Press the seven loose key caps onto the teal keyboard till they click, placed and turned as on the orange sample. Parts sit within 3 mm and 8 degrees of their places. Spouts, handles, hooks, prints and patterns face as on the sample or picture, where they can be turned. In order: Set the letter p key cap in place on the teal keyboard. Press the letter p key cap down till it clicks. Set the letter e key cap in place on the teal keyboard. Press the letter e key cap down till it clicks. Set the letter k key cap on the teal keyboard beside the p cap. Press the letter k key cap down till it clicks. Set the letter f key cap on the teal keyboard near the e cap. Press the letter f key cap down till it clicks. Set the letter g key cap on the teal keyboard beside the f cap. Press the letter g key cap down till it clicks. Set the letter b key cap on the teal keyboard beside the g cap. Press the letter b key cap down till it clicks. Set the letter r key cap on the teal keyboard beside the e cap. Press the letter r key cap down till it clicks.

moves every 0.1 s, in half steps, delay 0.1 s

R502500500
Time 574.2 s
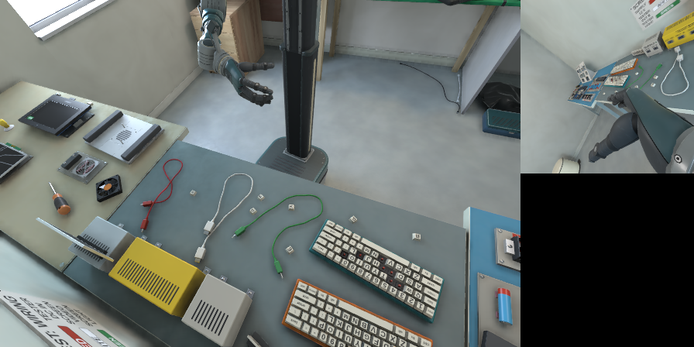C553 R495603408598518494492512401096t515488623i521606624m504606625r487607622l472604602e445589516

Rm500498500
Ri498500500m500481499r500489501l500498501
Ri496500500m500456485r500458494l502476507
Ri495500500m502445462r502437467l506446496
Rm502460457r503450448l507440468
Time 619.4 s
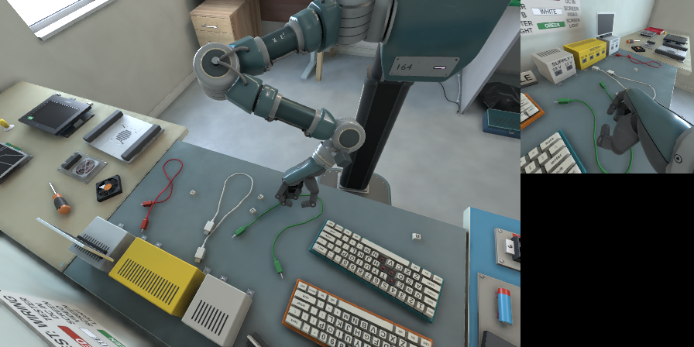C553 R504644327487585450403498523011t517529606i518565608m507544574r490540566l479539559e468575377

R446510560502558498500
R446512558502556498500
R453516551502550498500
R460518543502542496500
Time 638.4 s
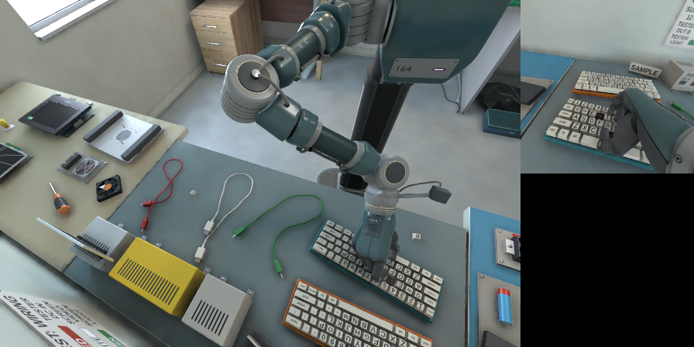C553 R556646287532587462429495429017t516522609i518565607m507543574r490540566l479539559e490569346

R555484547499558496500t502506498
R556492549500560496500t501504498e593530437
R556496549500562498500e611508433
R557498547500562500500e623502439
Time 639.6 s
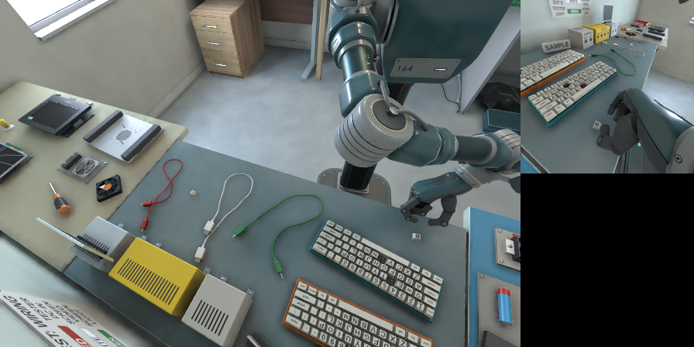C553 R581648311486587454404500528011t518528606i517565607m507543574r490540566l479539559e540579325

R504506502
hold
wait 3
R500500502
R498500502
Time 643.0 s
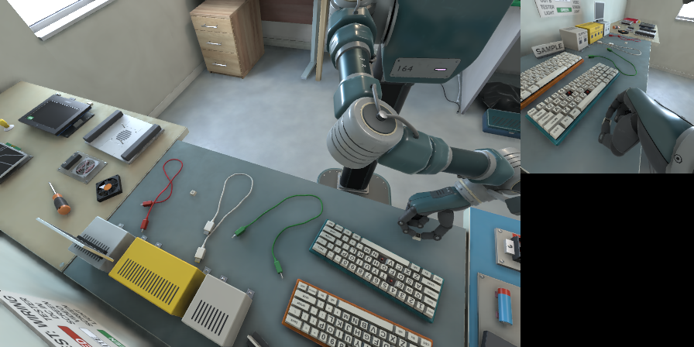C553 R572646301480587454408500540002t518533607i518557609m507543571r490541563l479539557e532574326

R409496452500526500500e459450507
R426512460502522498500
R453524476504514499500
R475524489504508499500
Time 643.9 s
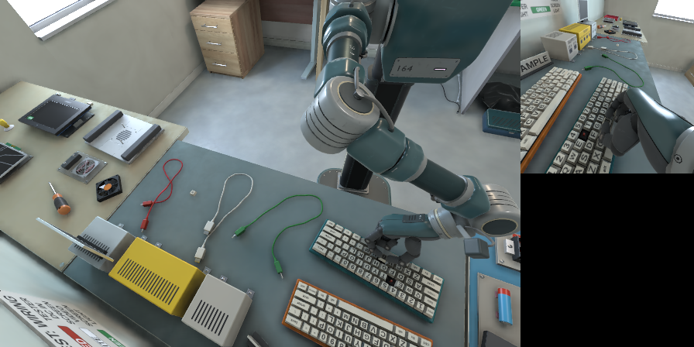C553 R552648291473588461417500556002t518533607i518557609m507543571r490541563l479539557e525570327

R504500500
hold
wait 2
R504504502
R503510504500502500500
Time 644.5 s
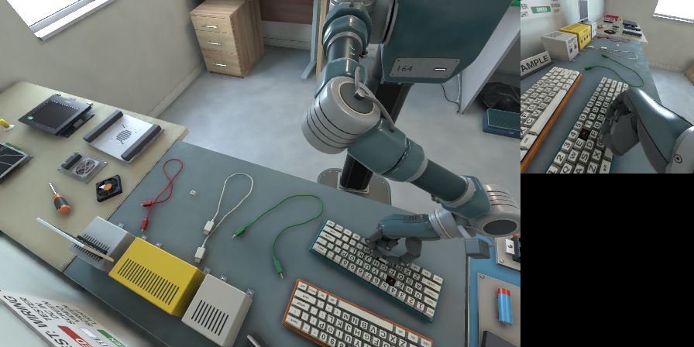C553 R553648291473588461417500556002t518533607i518557609m507543571r490541563l479539557e525570327

R504512502
R502510502t500501499
R502506502500500498500i500499500
Rt500499500i500501500
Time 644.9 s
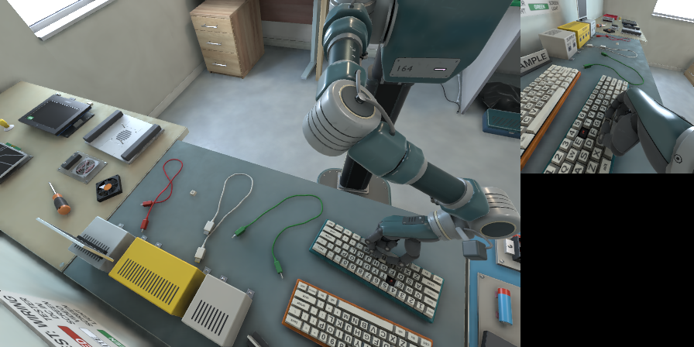C553 R553650291473588461418500557002t518533607i518557609m507543571r490541563l479539557e526572327

R502496500502500498500t500498500i500502500
R502492500t500497501i500502500
Rt500497500i499506500m500500502r500500501l500500501
Rt500499499i499505499r500500502l500500502
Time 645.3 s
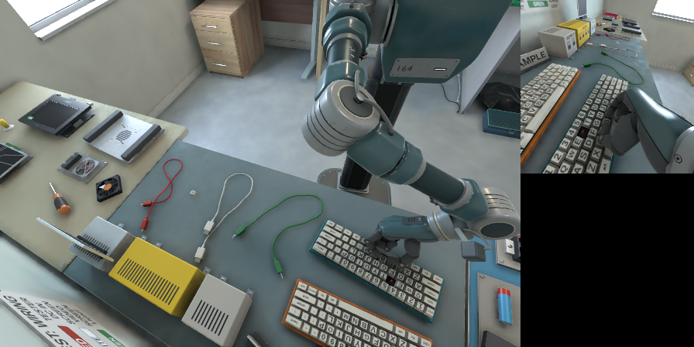C553 R553650291474589462418500557005t518531607i518559609m507543571r490541563l479539557e525571327

Rt500500499m500500503
Rr500500502
hold
R500498502500500502500t500505500i501495500r500499501l500500501
R498498504501500504500
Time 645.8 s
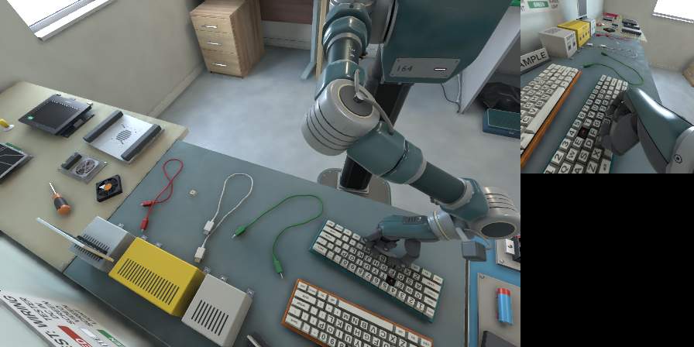C553 R553650291474589462418500557008t518530606i518564608m507543574r490541565l478539559e525571327

R496498503503500506500i501495500
R496500503505500507500i500496500
R498504504t500501500
R500508504502500502500t500502500
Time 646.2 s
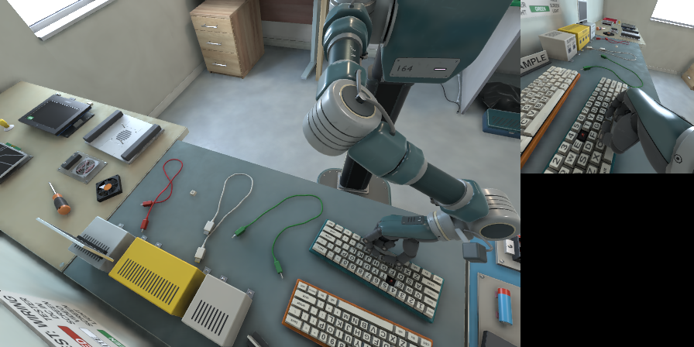C553 R552650292470589464418495557000t518535606i518558608m507543574r490540566l478539560e526572327

R500510502t500503500
R502512502t500501498i501496498l501500499
R500514502t500505497i501492496m500500497r500500497l501500497
R500516502t500508495i502490494
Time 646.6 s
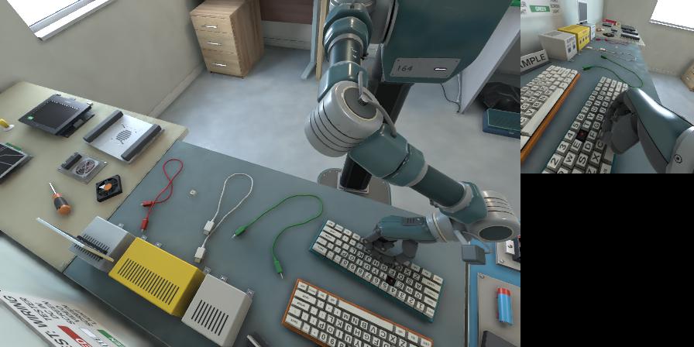C553 R552651292470588464418495557000t519537605i519555607m507543574r490540566l479539559e527573327

R498516502t500507498i501493497m500500497r500500497l501500497
R500520502t498497504i499505503m499500502r500500502l500500502
R502500500500500500500i499506504l500500502
Rt498496505i499507504
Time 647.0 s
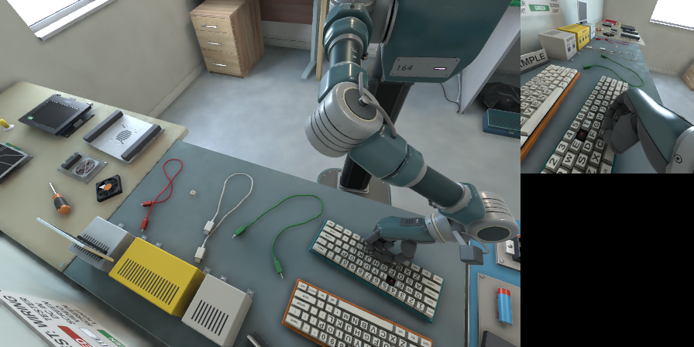C553 R552652292470588464418495557000t519541602i520552605m507543571r491540563l479539557e527573327

Rt498495505i499506504m500500502r499500501l500500501
R500504504i499504502
Rt499495504i499503502
R500506502t499495504
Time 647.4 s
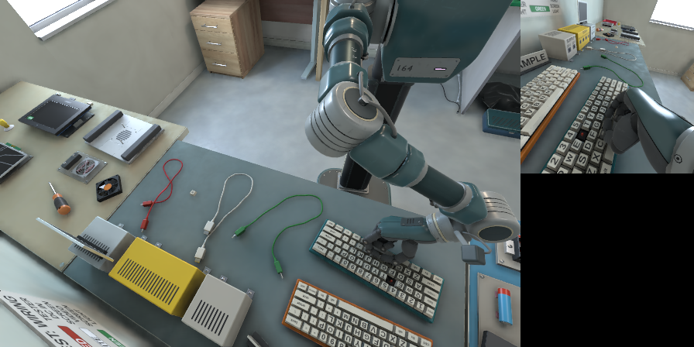C553 R552651292470588464418495557000t518539606i518558609m506543575r490540566l479539559e526572327

Rt498494504i499503501
R493496505500502502500t498487504i498509500
R485480510498506502500t498483504i498511500
R459468521494516503500t499484502i499506499
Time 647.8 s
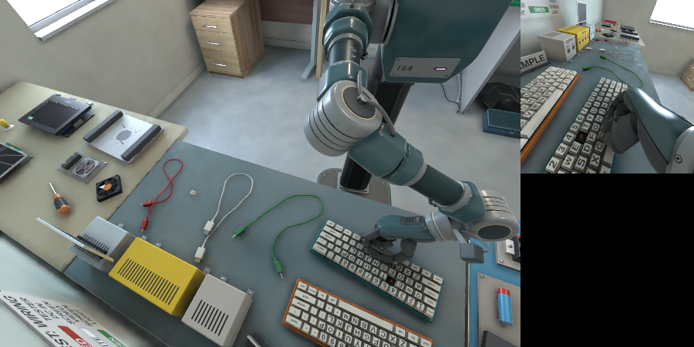C553 R551650292469588464418495557006t517533608i517564609m506543575r490540566l479539559e526572327

R429464535493526505500t500495499i500500499
R403468548496534503500t501504497i500497499
R391474553496538503500t501506497
R386480554496540501500t501505498e437432534
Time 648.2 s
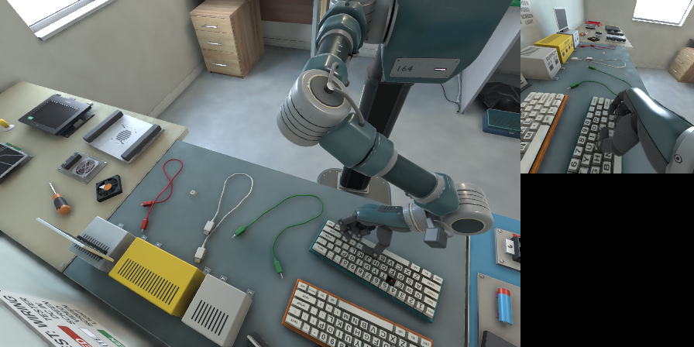C553 R532643301460586468433496574013t517526607i517566608m506543575r490540566l479539559e509567333

R386488554498540502500i500499500
R389486552498542504500
R386492554500542502500
R384494554498542502500
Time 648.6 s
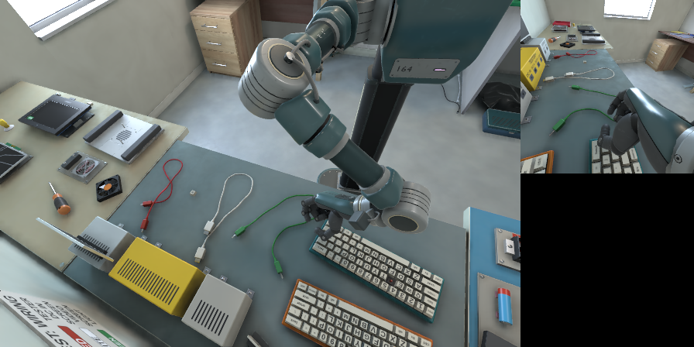C553 R508641312451585479456497590010t517529606i517565608m506543575r490540566l479539559e495558342

R386496554498540502500
R387498552498540502500
R387498552500540500500
R387500552500542500500
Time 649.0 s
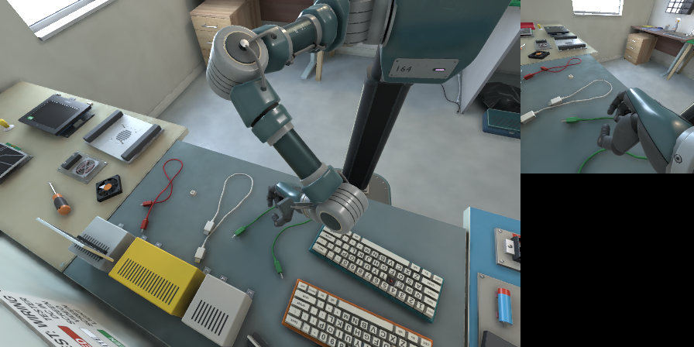C553 R484641323447585493483498599010t517529606i517565608m506543575r490540566l479539559e480558357

R386502554498542502500
R387504552498540502500
R384506554498540500500
R384510554498540498500
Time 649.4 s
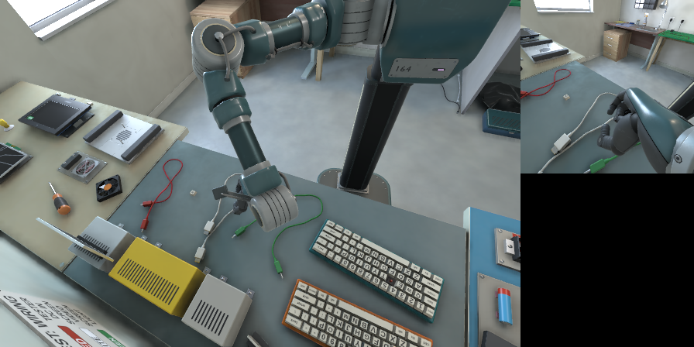C553 R461642334448585507512499599010t517529606i517565608m506543575r490540566l479539559e471560371

R387514552498540498500
R397518548498536498500
R410522541496532498500
R436524530496522498500
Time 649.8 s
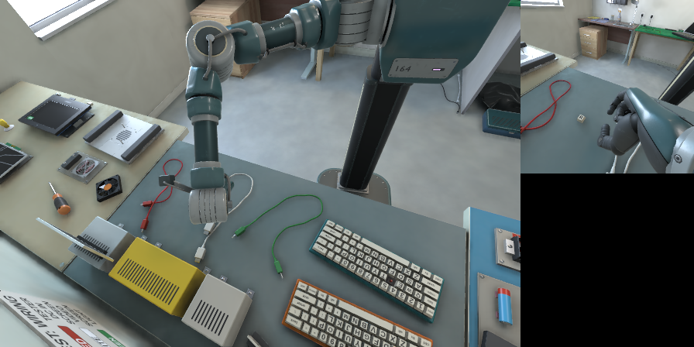C553 R439646344453586519538500593010t517529606i517565608m506543575r490540566l479539559e468565378

R461524519496514498500
R485516508
R498506504
R504500502500500500500
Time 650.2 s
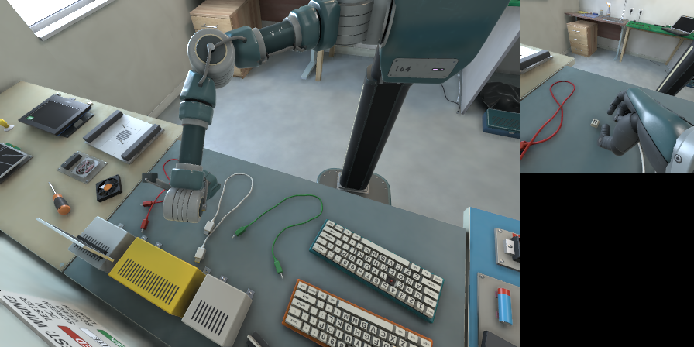C553 R433649347456587521543500590010t517529606i517565608m506543575r490540566l479539559e467567378

hold
hold
R489508507502500502500
R478516511501500504500
R474526515501498504500
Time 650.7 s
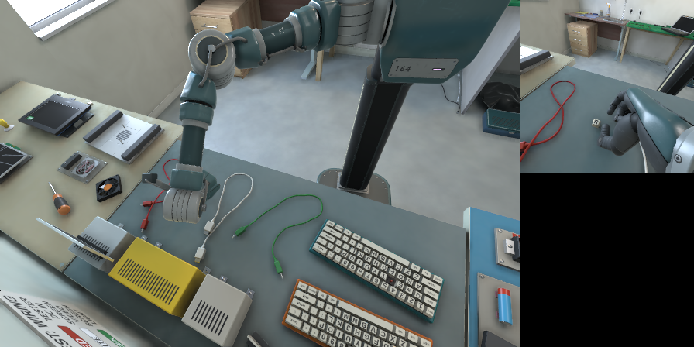C553 R431651348455587522544500590010t517529606i517565608m506543575r490540566l479539559e468569377

R478526513
R485522510e502526496
R493516505t500501501i500497500e502526502
R500508504t500503501i501495500
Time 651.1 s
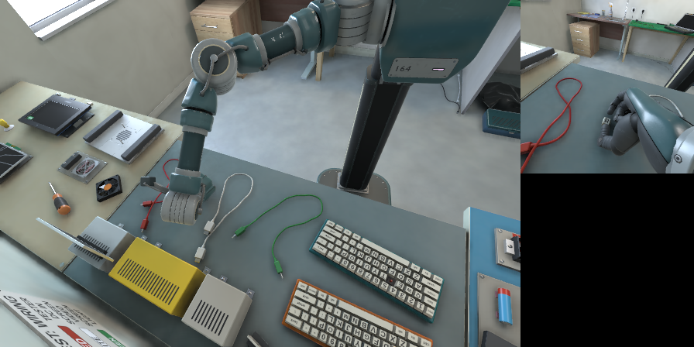C553 R427656349454586522543500590010t517529606i517565608m506543575r490540566l479539559e468572377

R502502502498500498500t500504500i501495500
Ri501494500
R502498502498500498500t500503500i500494500
R502498502498500498500t500502500i500494500
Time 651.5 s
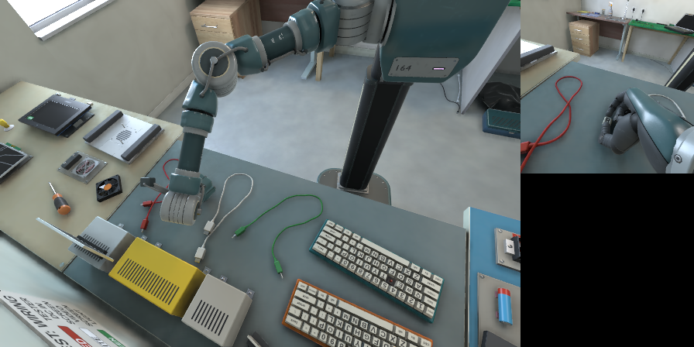C553 R427657350455587521543500590003t517533607i518558609m506543575r490540566l479539559e468573377

Rt500499499i500498499
Rm500501498r500501499l500500499
Rm500500497r500501498l500500498
Rt500503499i500497499
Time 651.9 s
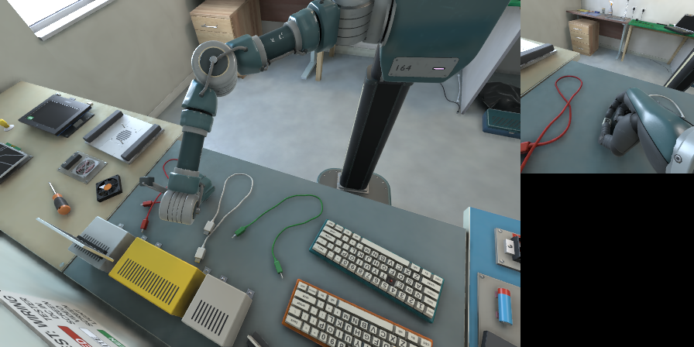C553 R427657350456587521543500590004t517532606i518557608m506544573r490540565l478539558e468573378

R506490501500498502500m500500498r500500498
R510474499502494502500l501500499
R526460489501484504500
R549452478501470504500t500501499m500500499
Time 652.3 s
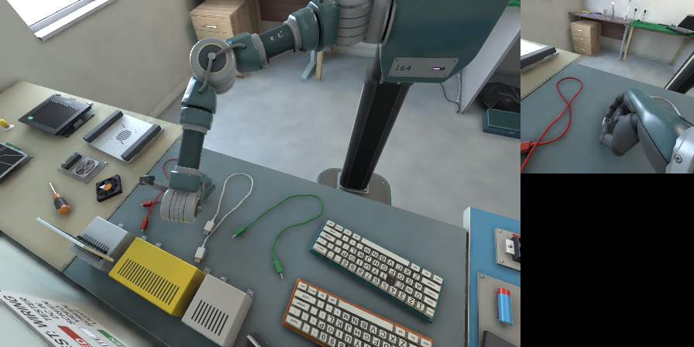C553 R429653349454587519538500592003t517533607i518558609m506544571r490540563l479539557e467571380

R568452468501456504500
R579458462501448504500
R584468458501444504500
R586476456500444504500
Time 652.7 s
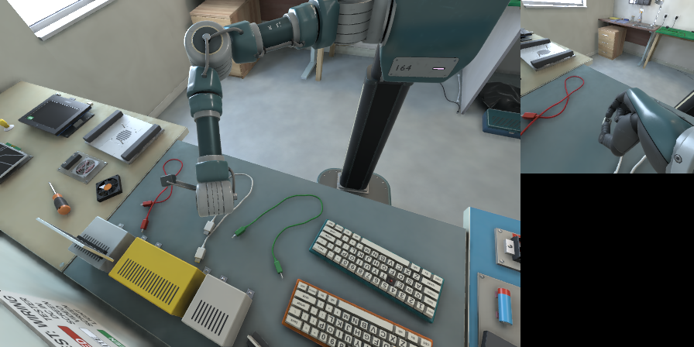C553 R444644340448585502505500600003t517533607i518558609m506544570r490540563l479539557e466565382

R586480458500444502500e509478479
R586482456500444502500e511480473
R586484456500442502500
R584488458500442500500
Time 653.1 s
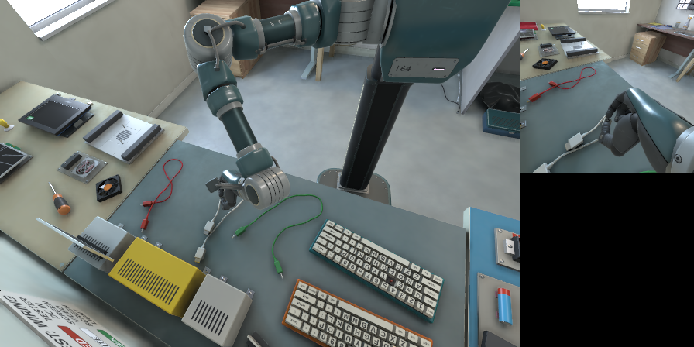C553 R461641330449584481466500594003t517533607i518558609m506544570r490540563l479539557e468561378

R584490458500444500500
R584492456500444500500
R584492456500444500500
R584494456500442500500
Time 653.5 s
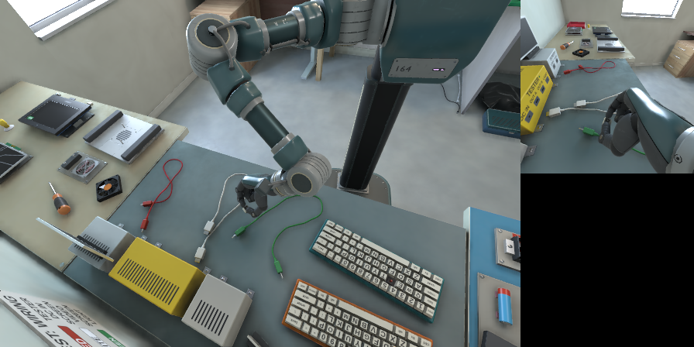C553 R478639321460584463432500573003t517533607i518558609m506544570r490540563l479539557e471559371

R584496456500442500500e523486461
R584496456500444500500
R584496456500444500500
R582498456500442500500
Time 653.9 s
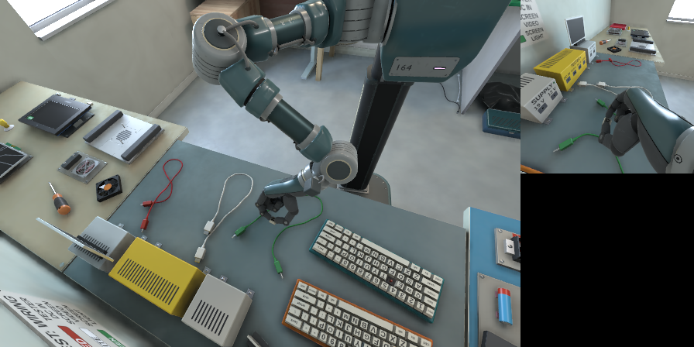C553 R493638312475584452411499546003t517533607i518558609m506544570r490540563l479539557e474557365

R582500454500442500500e515506478
R584500454500444500500e508514483
R584502454500444498500e512510481
R584502454500442498500e517498480
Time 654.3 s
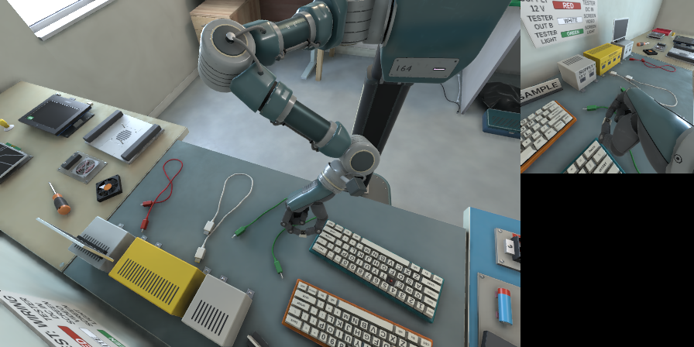C553 R511639303495584447400499507003t517533607i518558609m506544570r490540563l479539557e478557360

R584504454500442500500e517490478
R584504454500442500500
R582504454500442500500
R584508454502444500500e508516487
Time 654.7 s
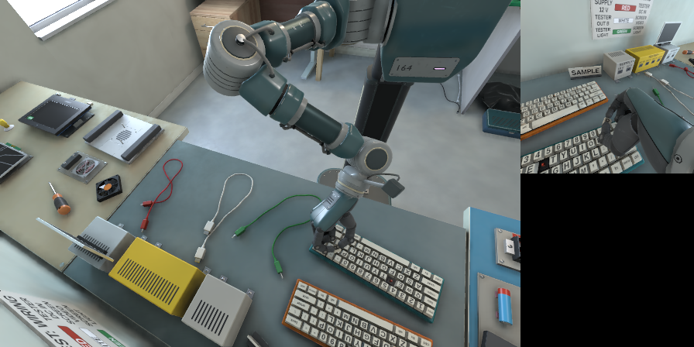C553 R528640293517585450406499467003t517533607i518558609m506544570r490540563l479539557e482556355

R584512454502444500500e510522485
R582516454502444500500e514518482
R578516455502446502500e512522483
R569520462502454502500e512526483
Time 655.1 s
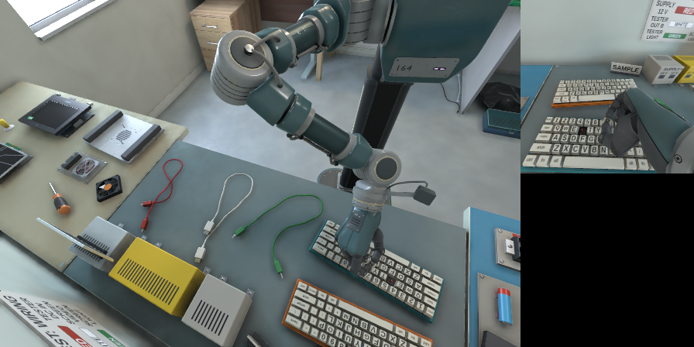C553 R546643284534586461425499433003t517533607i518558609m506544570r490540563l479539557e485559351

R552522472502466502500
R533522482502478502500
R517518490502488502500
hold
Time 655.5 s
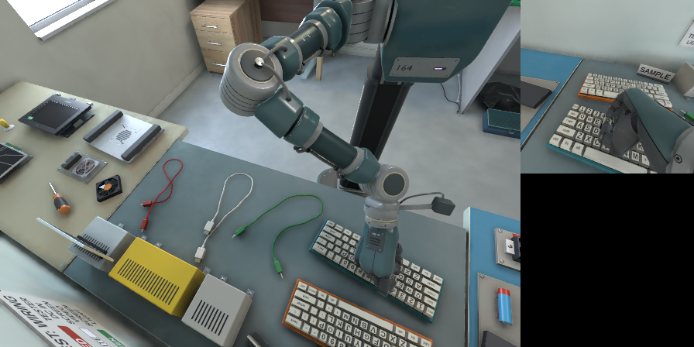C553 R555647279539587471442499418003t517533607i518558609m506544570r490540563l479539557e489563346

hold
hold
hold
R502506502
R502512502
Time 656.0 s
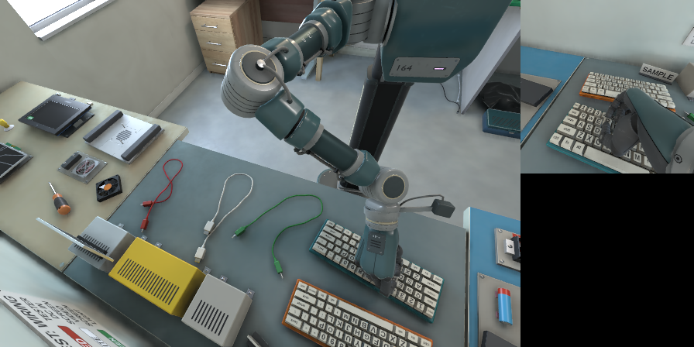C553 R555648279539587472443499418003t517533607i518558609m506544570r490540563l479539557e489563346

R502514500
R502510500i501497498e498518502
R502504500500498502500t500501500i500499500e496512503
Rt500499500i500501500e498504502
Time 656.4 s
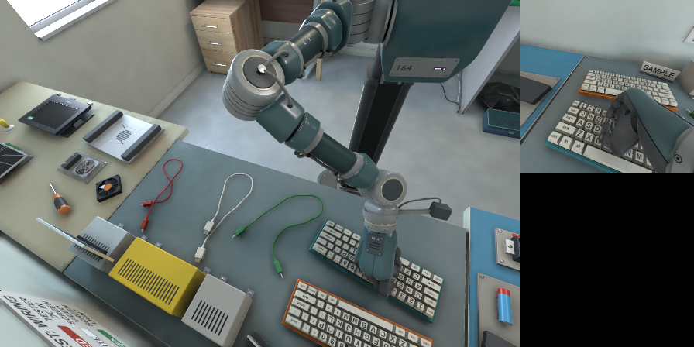C553 R555651279539588472443499418003t517533607i518558609m506544570r490540563l479539557e489566346

R502496500502500502500t500498500i500502500
R504494500t500497500i500503500
Rt500497500i499506499m500500502r500500501l500500501
R502496502t500499500m500500503r500500502l500500502
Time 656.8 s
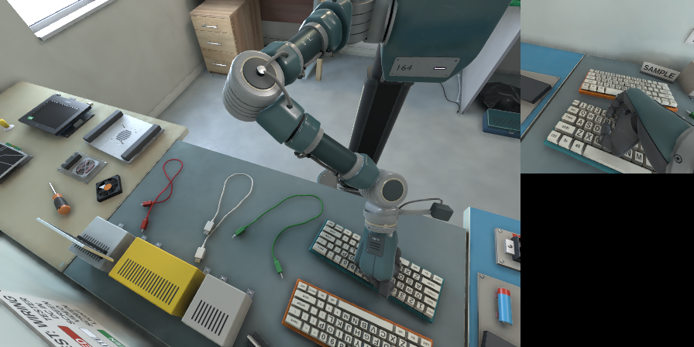C553 R555650279538588473443499418006t517531607i518559609m506544570r490540563l479539557e490565346

Rt500501500
Rm500500502r500500502
Ri500499500l500500501
R502500500498500502500t500505500i501495500m500500501
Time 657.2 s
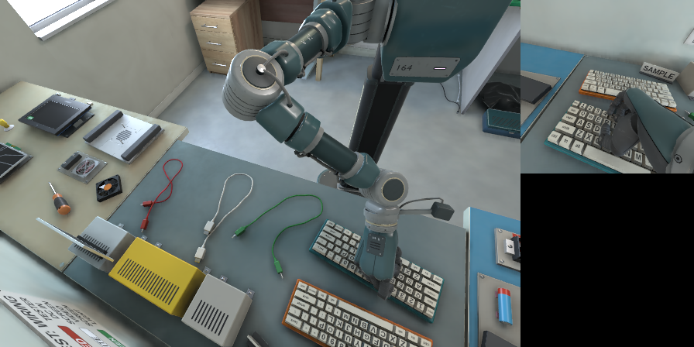C553 R555650279538588473443499418008t517531607i518564608m506543574r490540565l479539559e490565346

R500498498496500503500
R500500496496500503500i501494500
R499500494493500505500
R499504496
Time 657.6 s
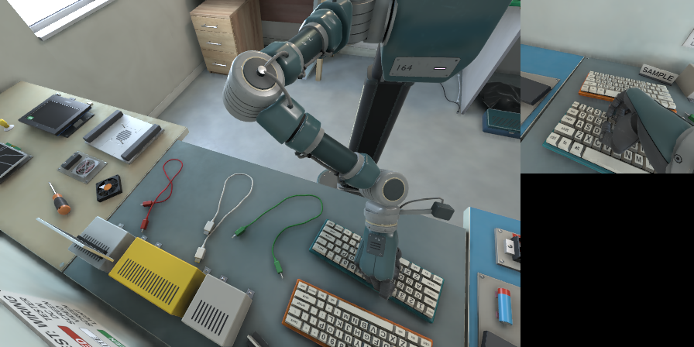C553 R555650278537588471443496418001t517535607i519558608m506543574r490540566l478539559e490566346

R500506498t500501500
R502510500t500499499i500499499
R502512500t500502498i500495498m500500499r500500499
R502514502t500505497i501492496m500500497r500500497l501500498
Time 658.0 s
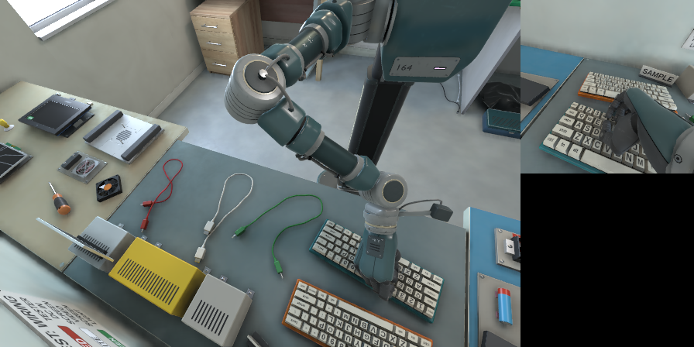C553 R554651277536588469443494418000t518537605i519556607m506543574r490540566l478539559e490567346

R502516502t500508496i502490494m500500497
R502518502t498499503i499504502m500500502r500500501l500500501
R502522502t498497504m500500502
R502500500500500500500t498496505m500500502
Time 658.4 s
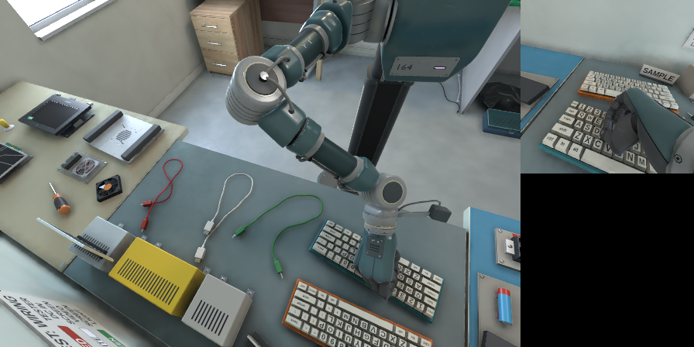C553 R555652277536588468443493418000t519541603i519552605m507543573r490540565l478539559e490568345

Rt498495506i499506504r500500501
R502502500t497495506m500500501
Rt498496505i500502501
Ri500499500
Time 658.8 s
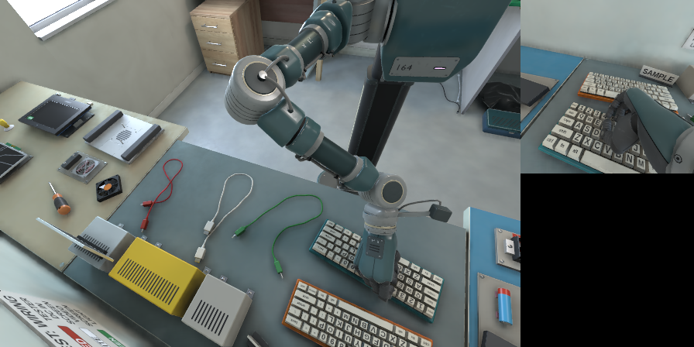C553 R554651277536588468443494418000t518539606i519558609m507543574r490540566l478539560e490568346

Rt498495503
Rt498493503i500500499
R501494504t498486503i499506499
R499474506500500500500t497479502i498512499
R490444513496500498500t497473500i498516500
R475422519495500495500t498485498i498515500
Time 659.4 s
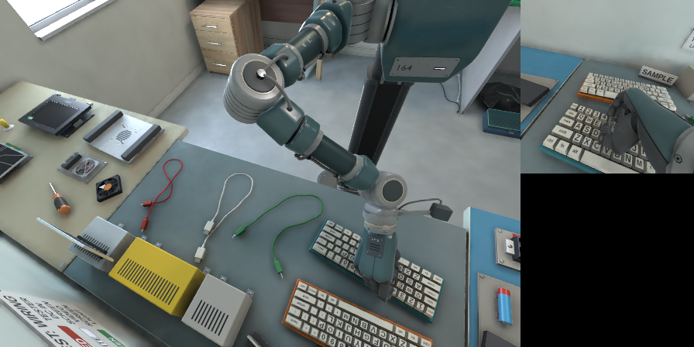C553 R554648277536588469443494418017t515523609i517566608m507543574r490540566l478539560e488565348

R464420528493500493500t501496498
R462430531493498491500t501503499e443480571
R468448528495498491500e451500566
R475466519497500494500e465502550
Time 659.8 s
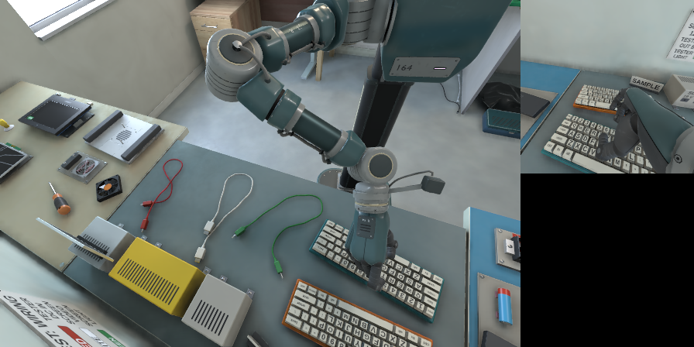C553 R547632282541584465443493418030t516515607i516578608m507543574r490540566l478539560e477560361

R489484511
hold
hold
hold
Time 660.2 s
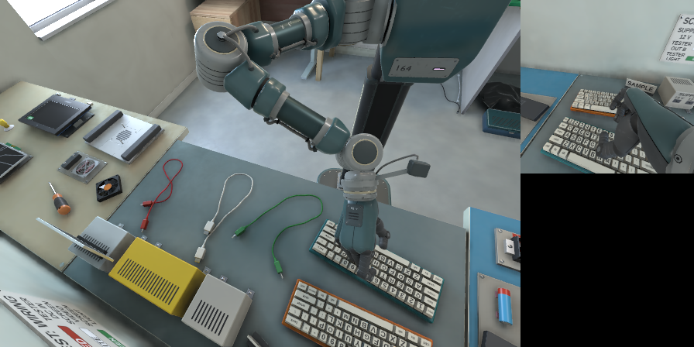C553 R544629284542583464443494418029t516516607i516578608m507543574r490540566l478539560e475560364

hold
hold
hold
hold
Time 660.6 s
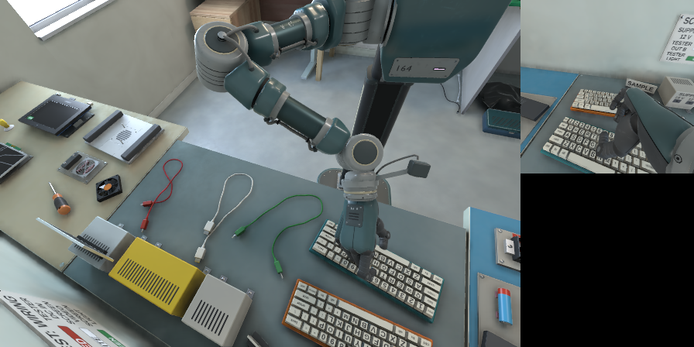C553 R544629284542583464443494418029t516516607i516578608m507543574r490540566l478539560e475560364

hold
hold
hold
hold
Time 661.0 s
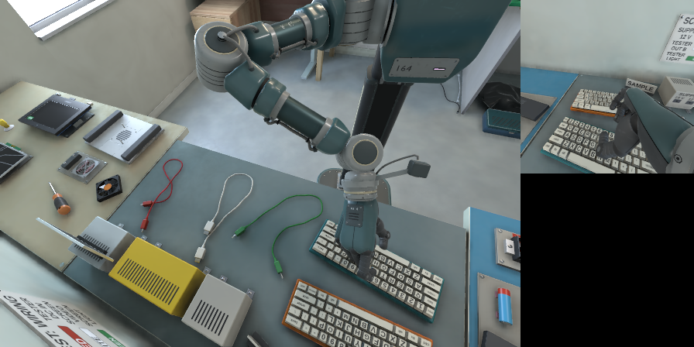C553 R544630284542583464443494418029t516516607i516578608m507543574r490540566l478539560e475560364

done
